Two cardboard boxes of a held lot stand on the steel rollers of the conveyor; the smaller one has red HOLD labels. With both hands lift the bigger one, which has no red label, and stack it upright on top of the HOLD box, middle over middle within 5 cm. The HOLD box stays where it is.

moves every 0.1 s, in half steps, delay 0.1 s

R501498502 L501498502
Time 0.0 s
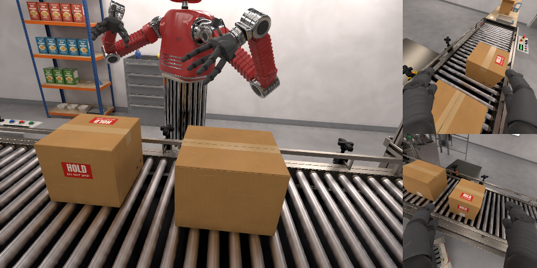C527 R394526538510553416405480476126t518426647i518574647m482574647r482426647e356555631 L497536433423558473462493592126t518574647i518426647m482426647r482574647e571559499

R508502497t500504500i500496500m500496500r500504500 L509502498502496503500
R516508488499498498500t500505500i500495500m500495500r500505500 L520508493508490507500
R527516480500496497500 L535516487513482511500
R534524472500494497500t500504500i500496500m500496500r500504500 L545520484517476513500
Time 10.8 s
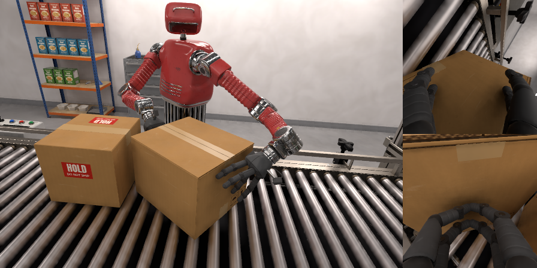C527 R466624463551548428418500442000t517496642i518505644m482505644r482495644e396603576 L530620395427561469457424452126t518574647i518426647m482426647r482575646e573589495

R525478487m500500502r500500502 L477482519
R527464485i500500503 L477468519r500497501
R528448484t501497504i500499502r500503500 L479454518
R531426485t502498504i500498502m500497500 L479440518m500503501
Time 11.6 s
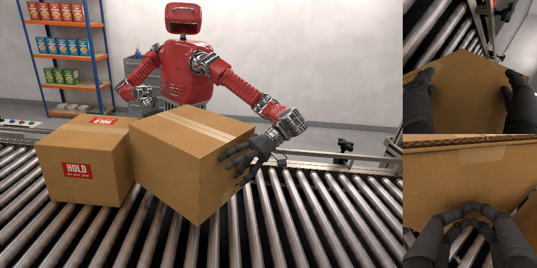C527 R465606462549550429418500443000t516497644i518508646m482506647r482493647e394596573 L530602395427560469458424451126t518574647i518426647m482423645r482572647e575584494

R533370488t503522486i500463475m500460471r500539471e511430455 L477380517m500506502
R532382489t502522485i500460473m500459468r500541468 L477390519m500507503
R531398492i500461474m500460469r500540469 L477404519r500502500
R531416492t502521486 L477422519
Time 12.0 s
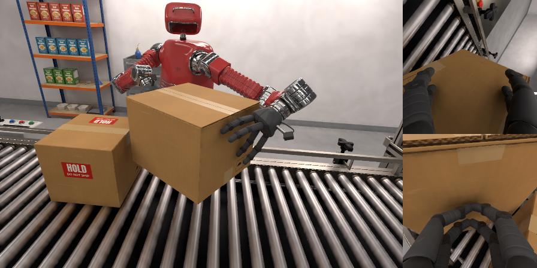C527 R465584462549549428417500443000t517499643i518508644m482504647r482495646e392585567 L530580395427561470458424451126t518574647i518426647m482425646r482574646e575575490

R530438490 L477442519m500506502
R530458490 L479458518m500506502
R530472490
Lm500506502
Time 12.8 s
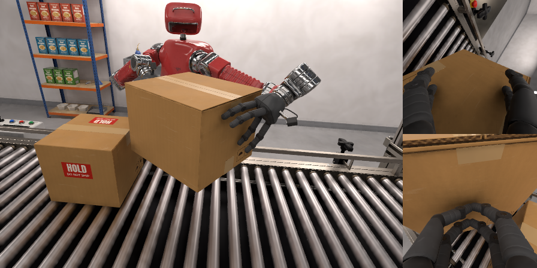C527 R466575462549549428418500443000t517500643i518508644m482504647r482495646e392579565 L530572395426561470457424451126t518574647i518426647m482426646r482575647e574570487

R528444492 L477444519
R525426494e514442475 L473424520
R511414495e496420481 L458414524m500507503
R485410496e486424491 L433408527
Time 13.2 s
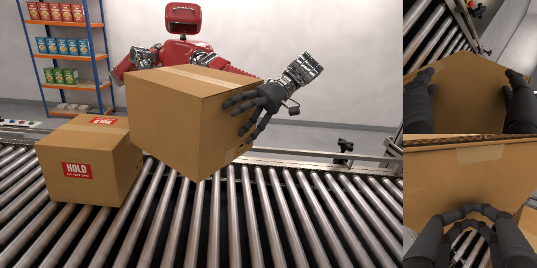C527 R465565462550549428418501443000t517499643i518508644m482504647r482495646e392574563 L529562394426561470458424451126t518574647i518426647m482425646r482574647e573566485

R458420501e480444500 L408416533
R441440504 L390436536r500500499
R431460504 L378456537497510500500
R430474502 L377470538
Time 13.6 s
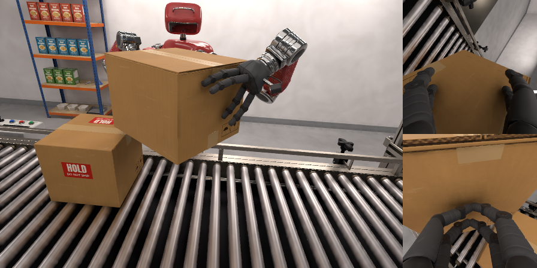C527 R449553464550549428418500443000t517499643i518508644m482504647r482495646e383564566 L513550397427561470457424450126t518574647i518426647m482426647r482575646e571560482

R428484503 L375478539
R429490505e485510513 L375482542r500499501
R428492503 L375484542m500507502
R430494502 L375488542
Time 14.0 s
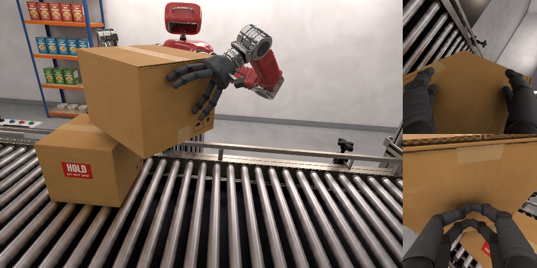C527 R427552467550549428417501444000t517500643i518508644m482504647r482495646e374566574 L491550400427562470457425450126t518574647i518426647m482426647r482575646e569555480

R430492502 L373488543r500499501
R431492504 L374488545r500498501
R432492502 L375486547
R431492501 L375488547
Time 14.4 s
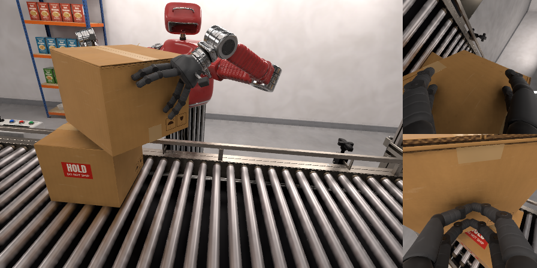C527 R405554471550549428417501444000t517499643i518508644m482504647r482495646e367568581 L468551403427561470457425450126t518574647i518426647m482426646r482575646e565547476

R434494501 L377490545r500498501e453448477
R436496500 L377492545e445448476
R446500497 L387494546e443454477
R462504496 L403498544r500497501
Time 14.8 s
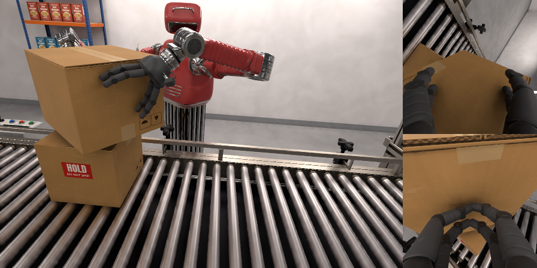C527 R383556474550549428417501444000t517500643i518508644m482504647r482495646e363568586 L447553406427562470457425450126t518574647i518426647m482426647r482575646e556537472

R485508493 L425504540
R513512488 L452510535
R530512483 L469510532
R537510483 L475508531
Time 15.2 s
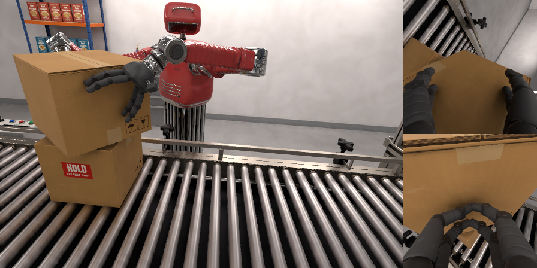C527 R373561475550549428417501444000t517500643i518508644m482504647r482495646e362569589 L437559408427561470457425450126t518574647i518426647m482426646r482575646e549534469

R538504484 L476498532r500496502
L477494529
Lm500505502
L476492528r500494503
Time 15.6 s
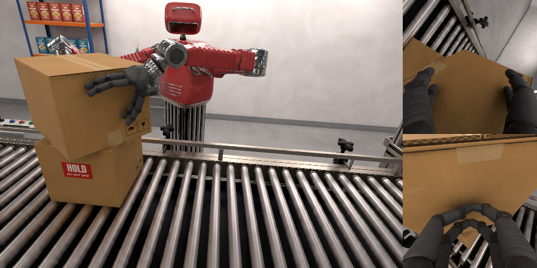C527 R373563475549548428417501444000t517500642i518508644m482504647r482495646e362572589 L437560408427561471456425451126t518574647i518426647m482428647r482577646e549534469

Lm500504502r500493503
R535494487 L479492523m500503502r500492503
R527494493 L488494514
R520494500 L495494506m500502501r500491503
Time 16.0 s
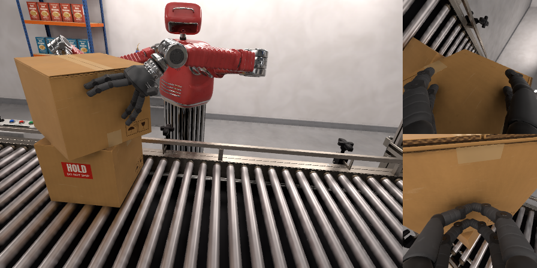C527 R373563476550548428417501444000t517500642i518508644m482504647r482495646e362572590 L437560408426561472456425451126t518574647i518426647m482428648r482576646e549534469

R517494503 L500494503
R509496508 L509494498
R498496524 L521494495m500502500r500492503
R484494546t500516491i500466479m500465476r500535476 L541490492m500500499
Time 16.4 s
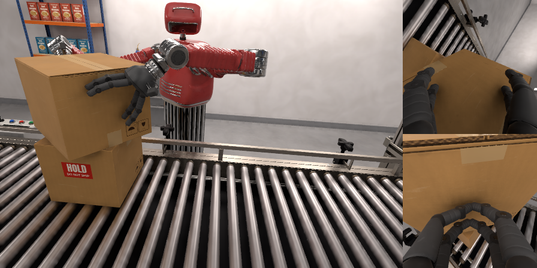C527 R374563477551548429418500442000t518499643i518508645m482504647r482495646e361572590 L438560408425561473456424453126t518574647i518426647m482429648r482571648e550535469

R474492569t500488506i500497501m500497499r500503499e470512557 L562486497m500497498r500502499
R477492587t500445509i500545507m500548506r500453506 L579480509r500505498
R494490594t501435504i500564501m500565501r500436501 L588476525m500497499r500506498
R514488587t500446499i500562498m500564498r500436498 L584476537
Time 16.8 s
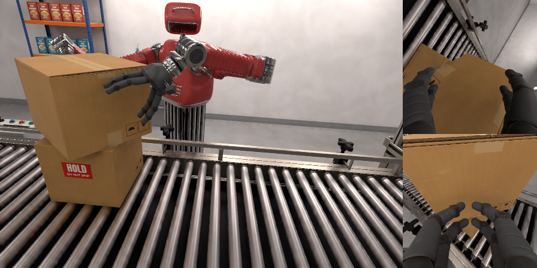C527 R369563493551548429418500442040t518469653i518524652m482523653r482477652e356575601 L452557408425560472455424454126t518574647i518426647m482427647r482571648e558540472

R524490577t500470493m500537493r500463493 L579476546
R527492560i500514496 L560478545
R522492543 L543484535
R515494524 L524490522
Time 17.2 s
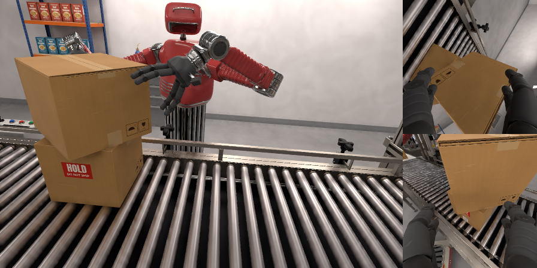C527 R373561508550548429418500442126t518426647i518573647m482573647r482427647e352580615 L467553417425560472456423454126t518574647i518426647m482426646r482574647e568554479

R507496510t500500499 L510494510
Rt500501500
hold
hold
